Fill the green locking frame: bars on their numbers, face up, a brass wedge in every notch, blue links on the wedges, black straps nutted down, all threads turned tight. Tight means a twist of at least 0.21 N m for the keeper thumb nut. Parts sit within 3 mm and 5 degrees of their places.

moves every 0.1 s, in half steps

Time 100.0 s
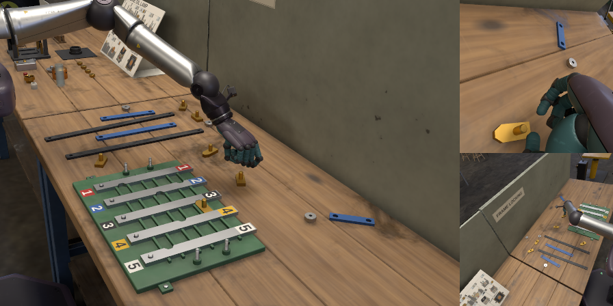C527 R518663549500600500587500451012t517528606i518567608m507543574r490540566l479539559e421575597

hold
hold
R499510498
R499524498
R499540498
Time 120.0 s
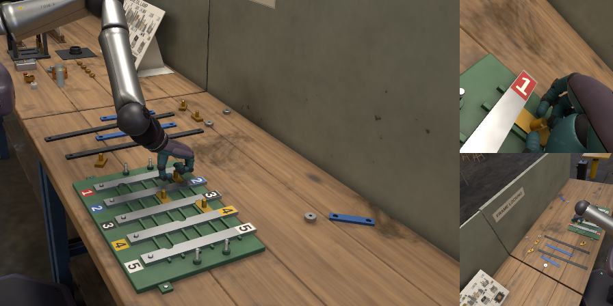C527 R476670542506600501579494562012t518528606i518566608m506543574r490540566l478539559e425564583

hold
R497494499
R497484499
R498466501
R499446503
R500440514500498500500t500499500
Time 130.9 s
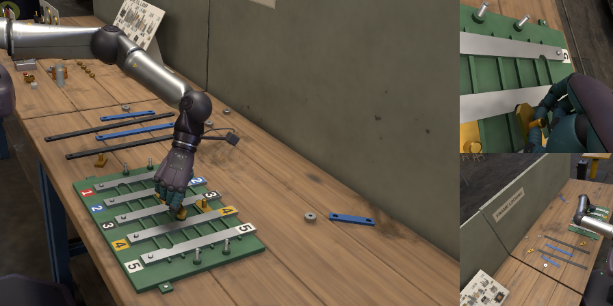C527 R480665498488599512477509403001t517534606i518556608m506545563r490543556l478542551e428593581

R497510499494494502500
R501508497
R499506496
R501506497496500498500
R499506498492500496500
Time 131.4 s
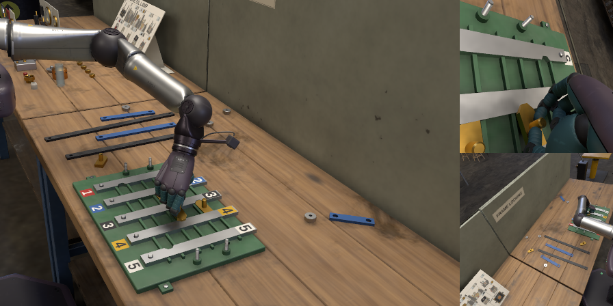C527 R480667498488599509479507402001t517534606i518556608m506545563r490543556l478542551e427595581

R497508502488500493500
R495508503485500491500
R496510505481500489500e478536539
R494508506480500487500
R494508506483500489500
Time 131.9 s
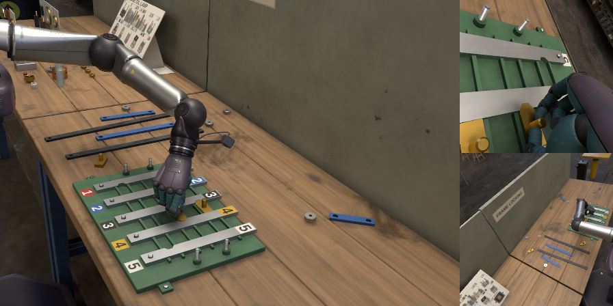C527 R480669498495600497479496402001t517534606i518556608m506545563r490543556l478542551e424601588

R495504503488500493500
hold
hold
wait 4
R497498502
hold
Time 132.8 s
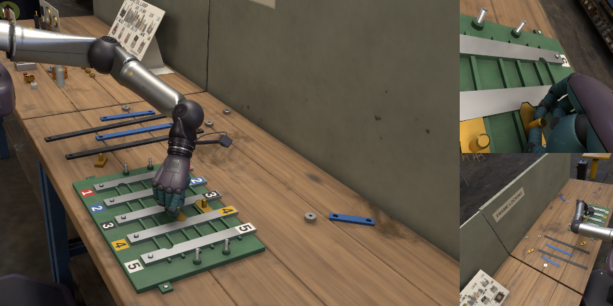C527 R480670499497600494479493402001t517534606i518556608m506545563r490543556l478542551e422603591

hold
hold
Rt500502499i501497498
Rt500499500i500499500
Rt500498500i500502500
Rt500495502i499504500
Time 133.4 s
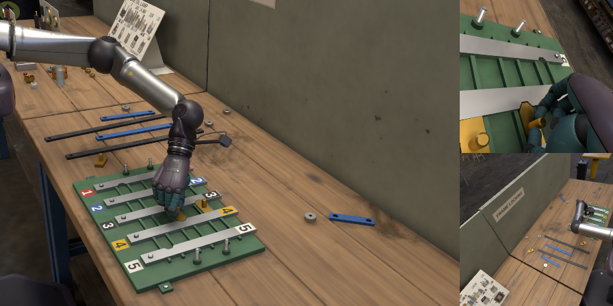C527 R479670499497600494479493402004t517533606i518558609m506545563r490543556l478542551e422603591

Rt500493500i499509499m500499503r500499502l500499501
Rt500495501i499509499m500500506r500496504l501498505
Rt500499499i499505499m500498507r500499505l500498504
Ri500501500m500499507r500499503l501498506
Rm500500505r500501505
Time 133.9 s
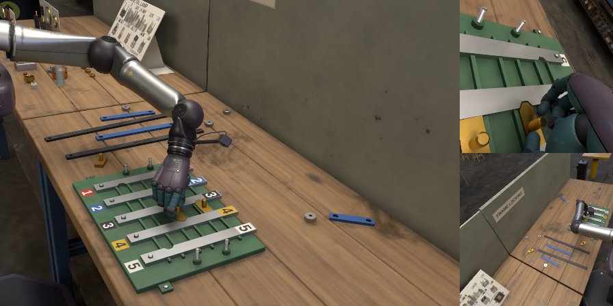C527 R479670499497600494479493402011t517528606i517566608m506543571r490541561l478539556e422603591

Rm500501504l501499504
hold
Rr500500502
hold
Rr500499501
Rr500499501
R497488499
R497476499
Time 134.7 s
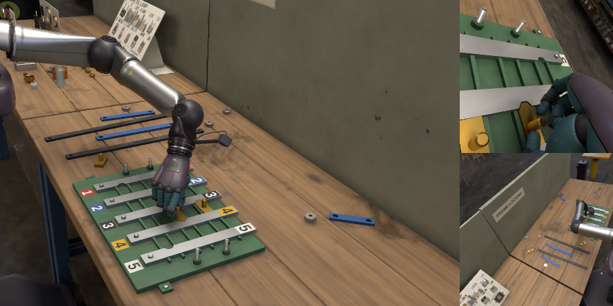C527 R479669499497600494479493402011t517529606i517566608m507544574r490540566l479539559e422603591

R498454504
R498442508502498499500t500499500i500501500
R497446528502492499500e489472531
R494462549502484499500
R493480584500476500500t500499500
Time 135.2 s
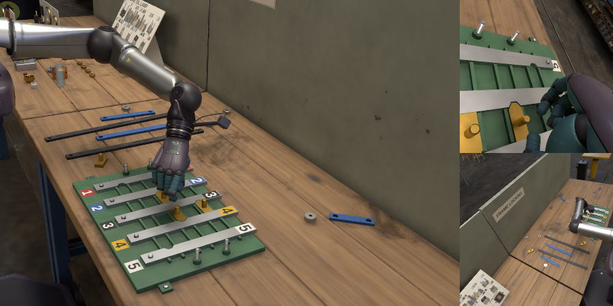C527 R479660504497600494484494401013t517528606i517567608m506544574r490540566l479539559e421597596

R491490611500468500500
R488496632500462500500e427492600
R486498643502458499500
R487500647502458499500
R488498649502458499500e408482589
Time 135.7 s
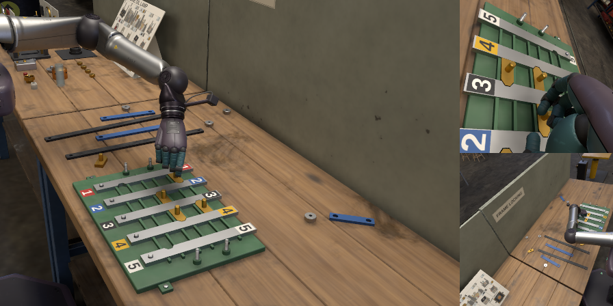C527 R478659532500600494512494401013t517527606i517567608m506544574r490540566l479539559e406594616

R488498649503458501500e407488578
R488500649503456501500e409484569
R489498648503456501500e406486561
R489500648503456501500e413482553
R488498646501458502500e411486546
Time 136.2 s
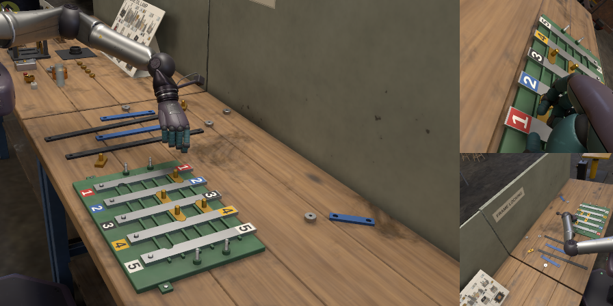C527 R476659563501600496542496409013t517527606i517567608m506544574r490540566l479539559e387591631

R487500647501458502500e420486538
R488500649503456501500e419486534
R489500648503456501500
R489498648503456501500
R488500646503458501500
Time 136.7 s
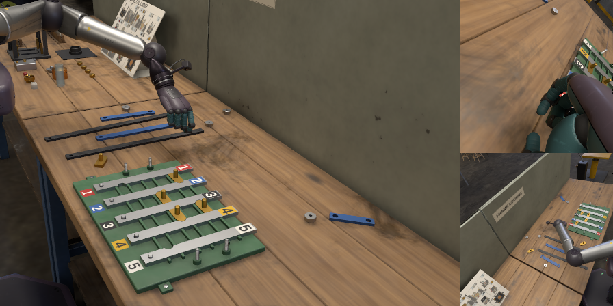C527 R474659595501600497568497427013t517527606i517567608m506544574r490540566l479539559e371588638

R488500646503458501500e445490515
R489498648503458501500e448492512
R489498648501456502500
R489496648503456501500
R490498645503456501500e473494506
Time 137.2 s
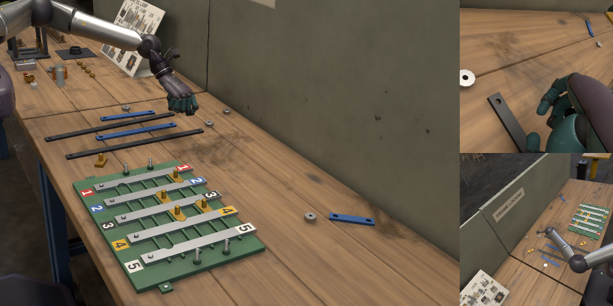C527 R472659626502600498587498451013t517527606i517567608m506544574r490540566l479539559e361586641

R489498648503456501500e479498504
R488500646501456502500
R489500648501456502500
R488500646501458502500
R489500644503458501500
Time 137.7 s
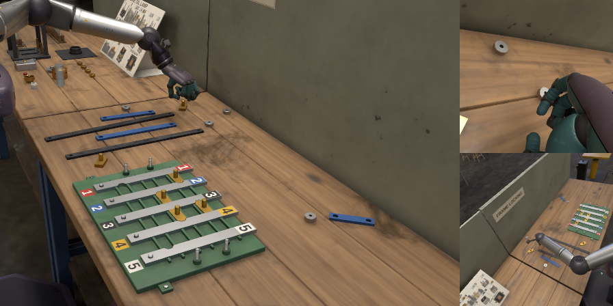C527 R471659657501600499598499480013t517527606i517567608m506544574r490540566l479539559e359585641

R490508631503462501500
R491518611503466501500
R495524580501476502500e523532495
R496520553501484502500
R499512527
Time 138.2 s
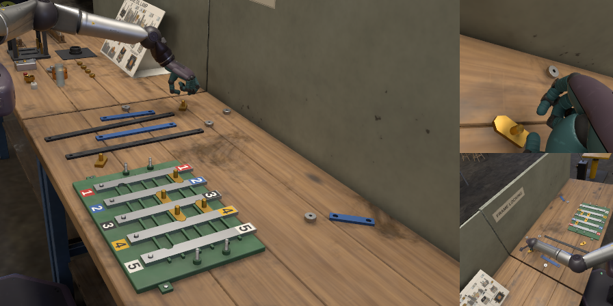C527 R469663677500600499600500500013t517527606i517567608m506544574r490540566l479539559e363588640

R498506511502496499500
hold
hold
hold
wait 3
R501496494
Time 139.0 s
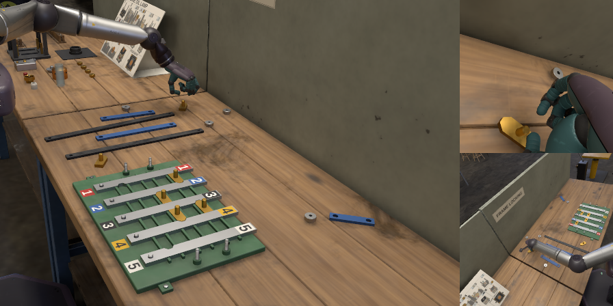C527 R469664678501600500600499501013t517527606i517567608m506544574r490540566l479539559e363589640

hold
hold
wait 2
R499510498501500502500
R498522497
R498540497
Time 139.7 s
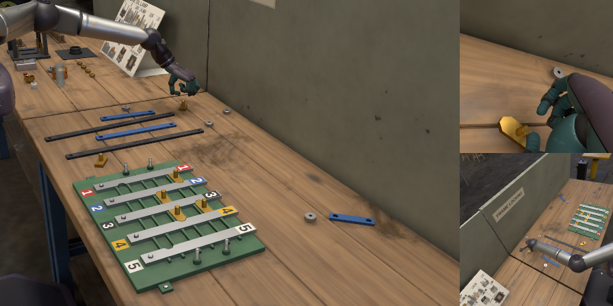C527 R470665678500600500600500501013t517527606i517567608m506544574r490540566l479539559e364590640

R498548497
R498546497
R498534497
R499518498
hold
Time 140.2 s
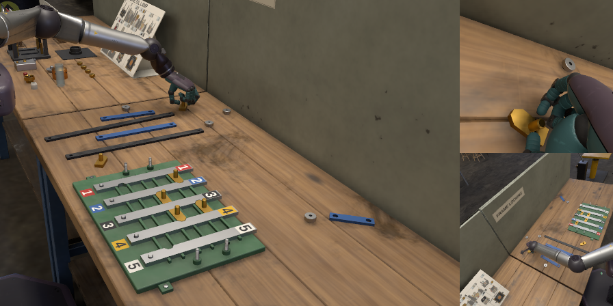C527 R469673678500600500600500501013t517527606i517567608m506544574r490540566l479539559e365594639

hold
Rt500505500i500495500
hold
Ri500495500
Ri501495500
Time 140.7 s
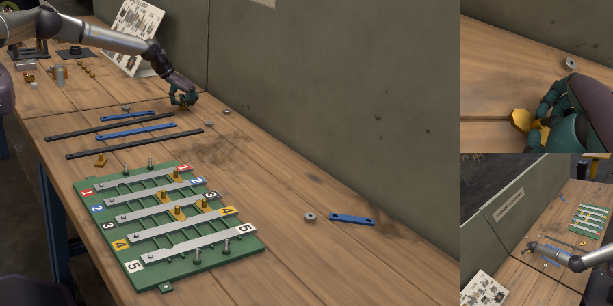C527 R469674678500600500600500501007t517532606i518563608m507544574r490540566l479539559e365595639

Ri501495500
Rt501501500i501495500
Rt500503500i500494500
Rt500501500i500495500
Ri500498498
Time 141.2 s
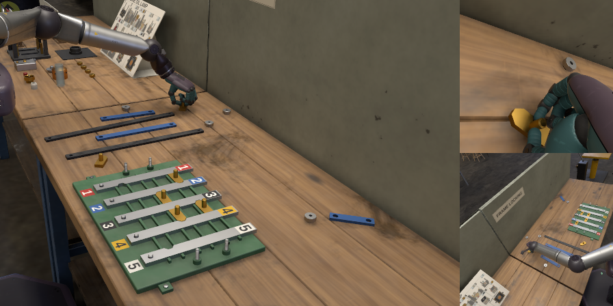C527 R469673678500600500600500501003t517533607i518556609m507544574r490540566l479539559e365595639

Rt501503498i501497497m500500498r500500499l500501499
Rt501505497i501496496m500500497r500500497l501500497
hold
Rt500505498i501494497m500500497r500500497l501500497
Rm500500497r500500497l500500497
Rm500500497
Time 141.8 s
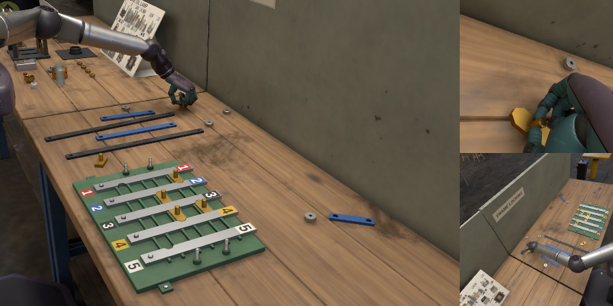C527 R469674678500600500600500501001t518534606i519557608m507544570r490540562l479539556e365595639

Rm500500497r500500497l500500498
Rm500500497r500500497l500501498
R501494497
R499488496m500500497r500501498l500501498
R498472487
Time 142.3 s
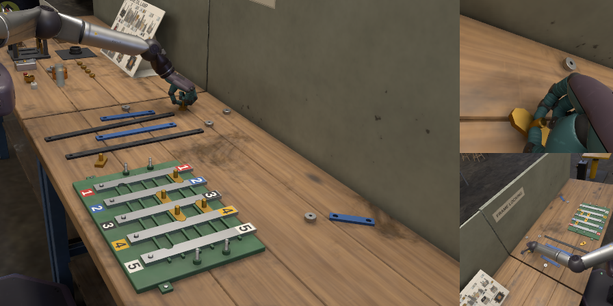C527 R469673678500600500600500501001t518534606i518556608m507544566r491540558l479540553e365594639

R494452473500498500500e481466508
R492432448500494500500m500501498r499501499l500501499
R488418419497490499500
R484422388496486501500
R479440366496484501500r500501499e481378493
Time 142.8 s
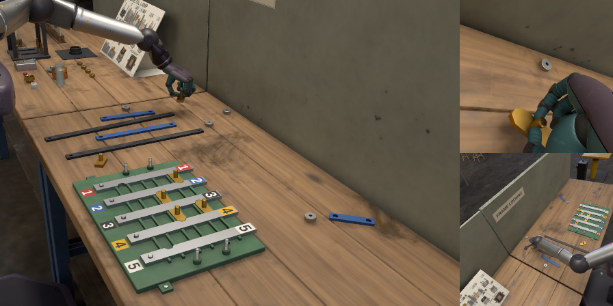C527 R468661667500600499600500506002t518534606i518556608m507545563r490541557l478541551e359580641

R479464351494484502500e504374481
R477484345493482500500e529372467
R479494351493484500500
R478498361493484500500
R479498373493486500500e563402442
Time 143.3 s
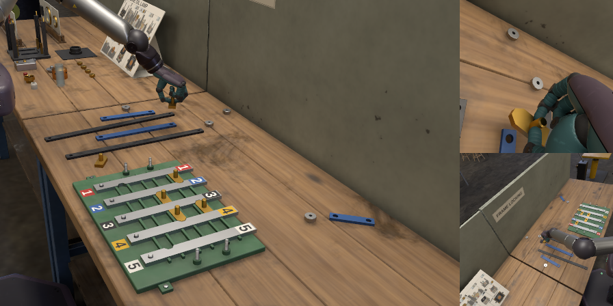C527 R463656637500600496599500517002t518534606i518556608m507545563r490542556l478541551e365552633

R478500371493484500500e535456470
R478500361493482500500
R477500352494482499500
R480496348496482498500
R480496346496482498500
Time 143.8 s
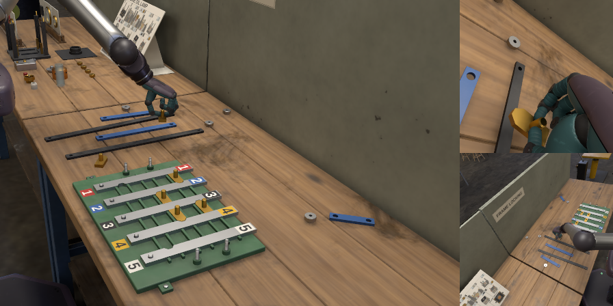C527 R458657608501600491596501528002t518534606i518556608m507545563r490542556l478541551e370551631

R479496344496482498500
R479498344494482499500
R477498345494482499500
R477498345494482499500
R476498346496482498500
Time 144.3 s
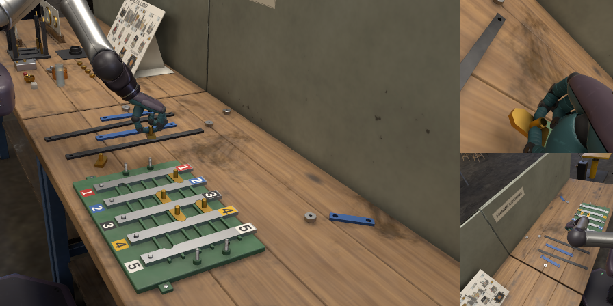C527 R454656576504599488591501540002t518534606i518556608m507545563r490542556l478541551e384560629

R476500343496482498500
R477500345496482498500
R477500345494482499500e620548409
R477500348494482499500e616550395
R478504357496484498500e605550393
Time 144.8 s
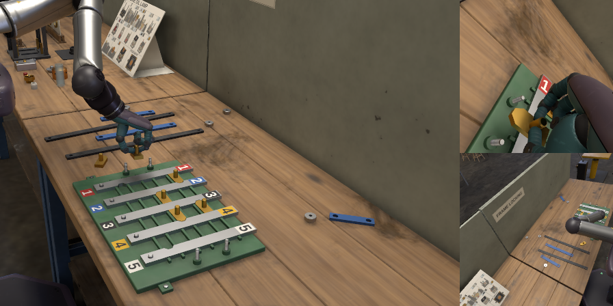C527 R449656544507599485585502552002t518534606i518556608m507545563r490542556l478541551e408569613

R479510373496486498500
R483524401497490499500
R487536429499492498500
R493536459
R495530482
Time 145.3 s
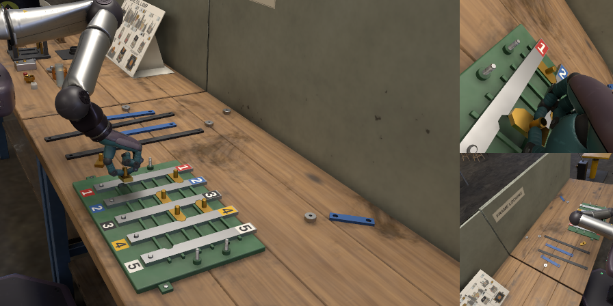C527 R446662524509598484581502558002t518534606i518556608m507545563r490542556l478541551e422578594

R497518495
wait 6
R498498501
hold
hold
R497502499501496497500
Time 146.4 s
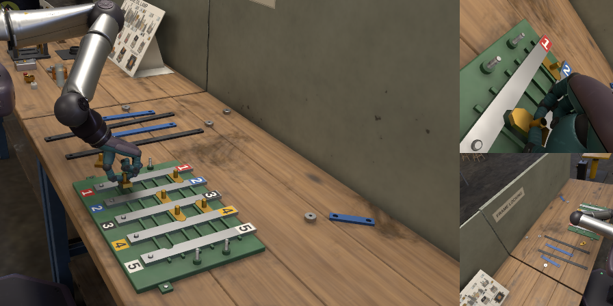C527 R446664524510598484581501558002t518534606i518556608m507545563r490542556l478541551e423579594

R497506499501494494500
R497512499502494492500
R497514499501496494500
R495512503
R493506504
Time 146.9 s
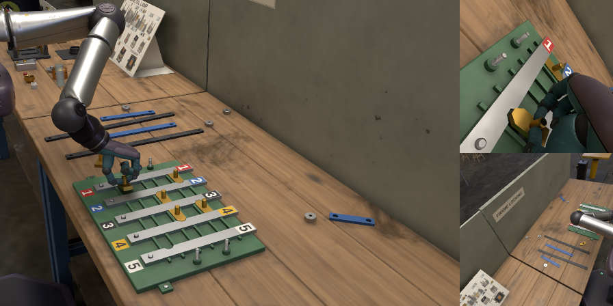C527 R446666524514598485579498561002t518534606i518556608m507545563r490542556l478541551e424581592

R494504506503498501500
R497504502504500502500
R497506499508500504500
R499508498512500507500e510508482
R499510496515500509500
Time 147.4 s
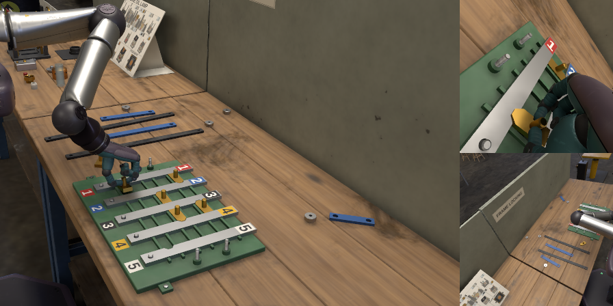C527 R445668525512599488579498561002t517534606i518556608m507545563r490542556l478541551e424581590

R501510494519500511500
R503510493519500511500
R501506494518500510500
R501504494
hold
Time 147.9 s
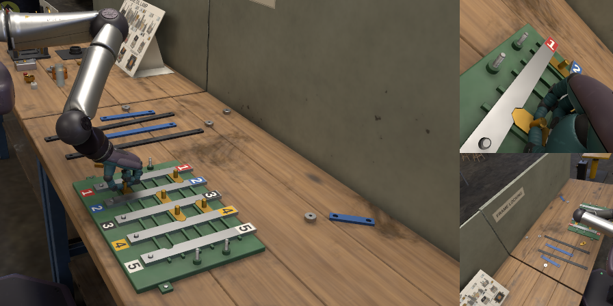C527 R446670524505600501579495561002t517534606i518556608m507545563r490542556l478541551e427582583

R499498498501500502500
R497498499
hold
hold
Rt500502499i501497498
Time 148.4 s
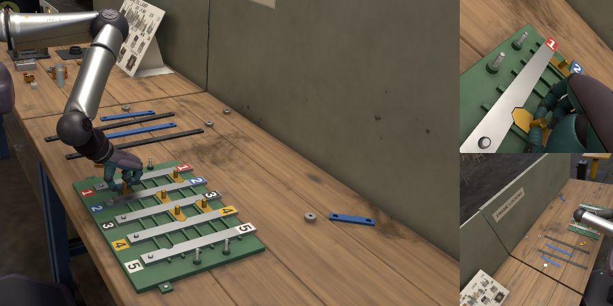C527 R446670524504600502579496561002t517534606i518556608m507545563r490542556l478541551e428582582

Rt499500500i500499500
Rt500498500i500502500
Rt500495502i499504500
Rt500493499i499509499m500499503r500499502l500499501
Rt500494501i499508499m500499507r500497503l501497503
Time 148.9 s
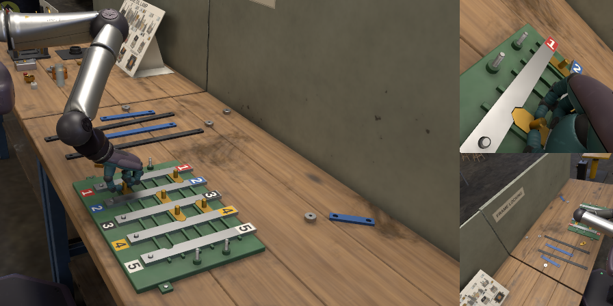C527 R446670524504600502579496561008t517530607i518561608m507545563r490542556l478541551e428582582

Rt500498499m500499509r500499506l500498505
Rt500501500i500501500r500499504
Rm499500505r500500504l500500502
Rl500501503
Rr500500502
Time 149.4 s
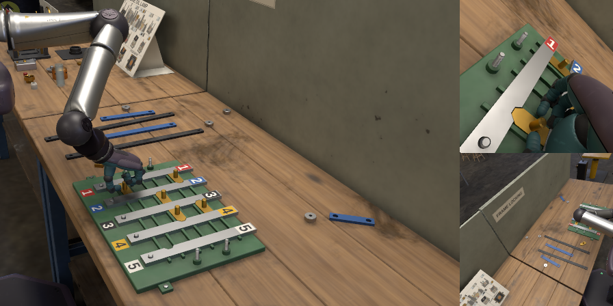C527 R446670524504600502579496561012t517528606i517566608m506543573r490540563l478539556e428582582

Rm500500501r500500502
Rr500500502l501500502
Rr500500502
hold
R498490501
R498478501
R498458501500498500500
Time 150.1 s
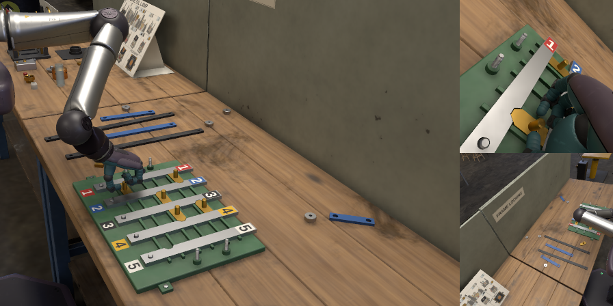C527 R446669524504600502579496561011t517528606i518566608m506543574r490540566l479540560e427582583

R497448502
R497456502e498436489
R497474502500498500500e500410467
Re499388441
Re494382425
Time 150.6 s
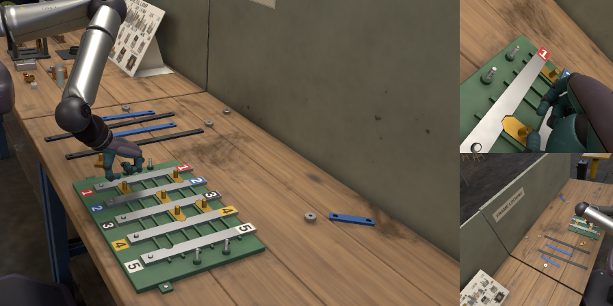C527 R445662525504600502578496562011t517528606i518566608m506543574r490540566l479540560e427568579

Re488388419
Re482396418
Re476404413
Re472412406
Re466418405
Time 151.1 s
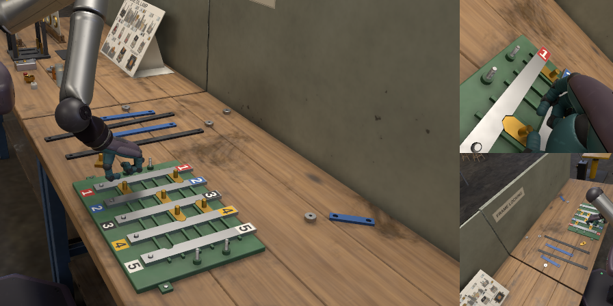C527 R445662525504600502578496562011t517528606i518566608m506543574r490540566l479540560e423546562

Re462428403
Re460438402
Re457446401
Re454454404
Re451462403
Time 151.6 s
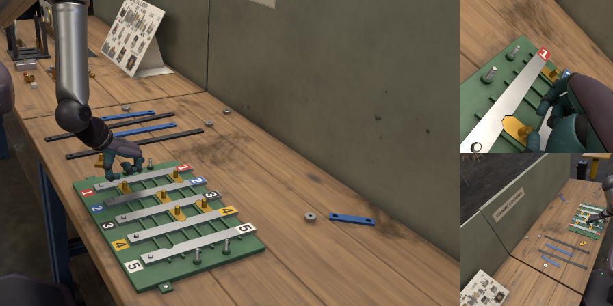C527 R445662525504600501578496562011t517528606i518566608m506543574r490540566l479540560e415533541

Re449470404
Re447476405
Re449484407
R498498501502500499500e447490408
Re446496411
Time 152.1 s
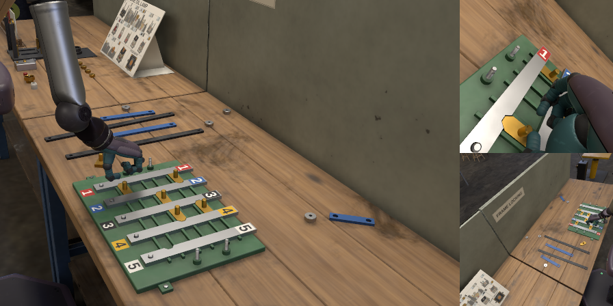C527 R445662525504600501578496562011t517528606i518566608m506543574r490540566l479540560e404528522

Re443502413
Re442508416
Re442512419
Re443518420
Re443522425
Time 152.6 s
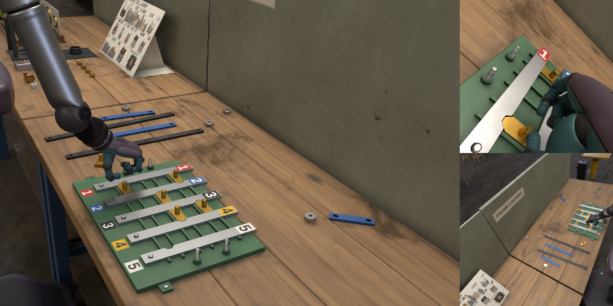C527 R445662525504600502578496562011t517528606i518566608m506543574r490540566l479540560e392529505

Re446526428
Re448528436
R496494505500494500500t500499500i500501500e464518456
R489490517500484500500e487500492
R480488532500470500500
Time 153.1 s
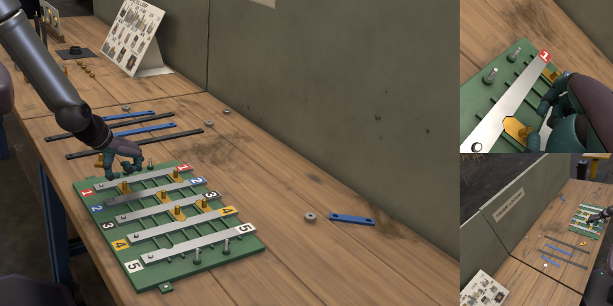C527 R445661525504600502576496564012t517528606i518567608m506543574r490540566l479540560e383534494

R471492550498454501500
R462494566498440501500
R455496577498428501500
R449498586499418503500
R445500591498414504500
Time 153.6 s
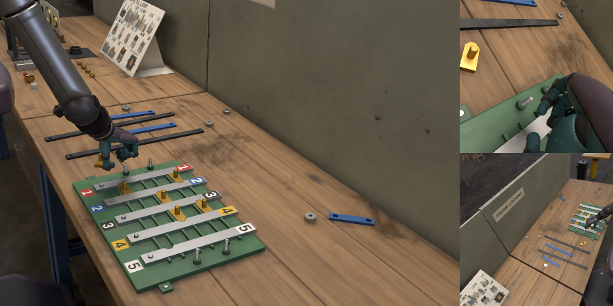C527 R437660538503600502543497590013t517528606i518567608m506543574r490540566l479540560e390530503

R444500594497410502500
R443498595497410502500e558492577
R443498592498412501500e554494579
R447498587498418501500
R454504576498428501500
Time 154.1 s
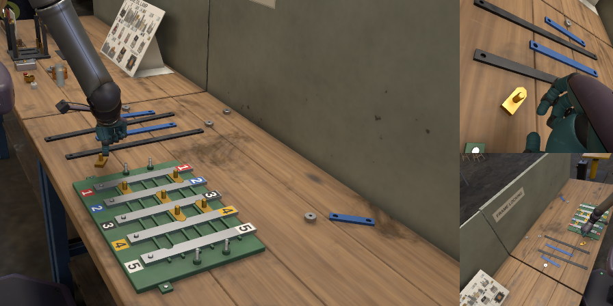C527 R426660558501600501481499598013t517528606i518567608m506543574r490540566l479540560e402529518

R460510562498440501500
R469516547498454501500
R479518533500468500500
R487514520500480500500
hold
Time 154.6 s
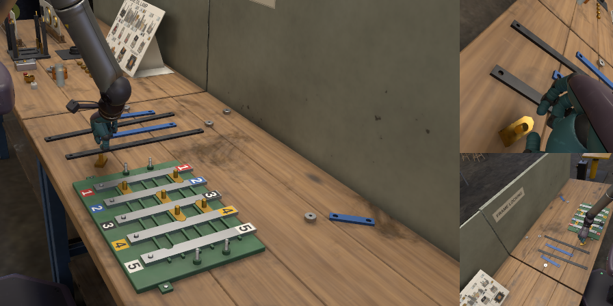C527 R421663568500600500450500587013t517528606i518567608m506543574r490540566l479540560e409531526

hold
R497500499
hold
hold
R497512499
R497524499
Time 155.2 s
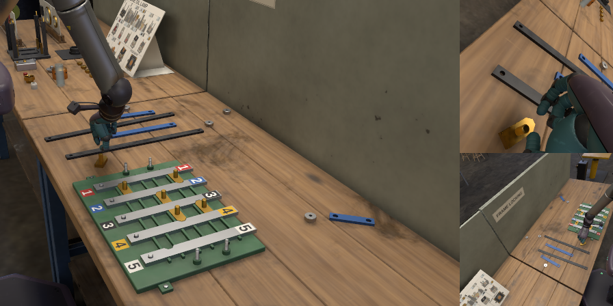C527 R420664568500600500449500586013t517528606i518567608m506543574r490540566l479540560e409532527

R497542499
R498550501
R498546501
R498534501499500498500
R497518499
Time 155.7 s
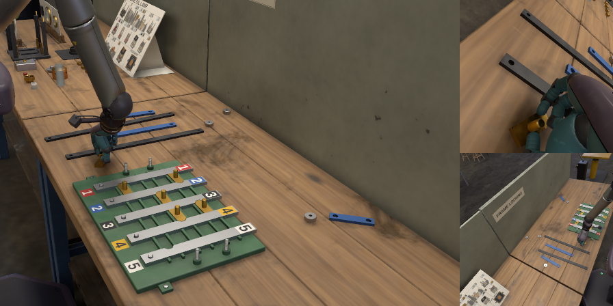C527 R420673568500600500449500586013t517528606i518567608m506543574r490540566l479540560e414539525

hold
hold
Rt500505500i500495500
hold
Ri500495500
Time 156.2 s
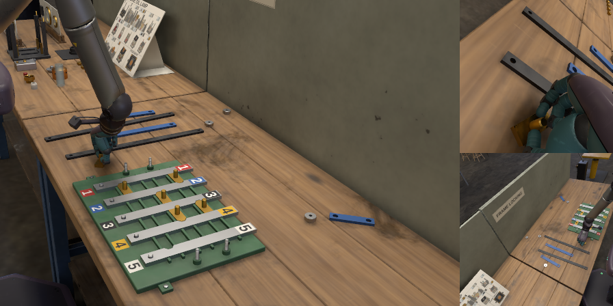C527 R420674568500600500449500586007t517532606i518563608m506543574r490540566l479540560e415540525

Ri501495500
Ri501495500
Rt501501500i501495500
Rt500503500i500495500
Rt500499500i500495500
Rt500501499i500498498
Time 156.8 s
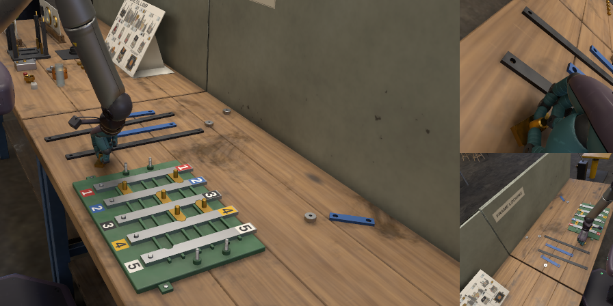C527 R420674568500600500449500586002t517533607i518557609m506543574r490540566l479540560e415540525

Rt501503498i501496497m500500498r500501498l500500498
Rt501506497i501496496m500500497r500500497
Rm500500497l501500497
Rt500506498i501494498m500500497r500500497
Rt500505498i501494498m500500497r500500497l501501498
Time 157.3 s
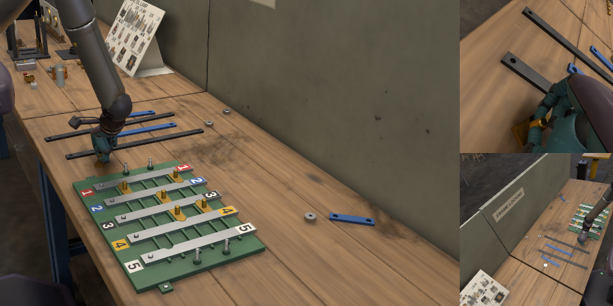C527 R420674568500600500449500586001t518534606i519557608m506543571r490540563l479540557e415540525

Rm500500497l500500498
Rm500500497r500500497l500500498
hold
R497496499i501494497m500500497r500501497l500501498
R497490499
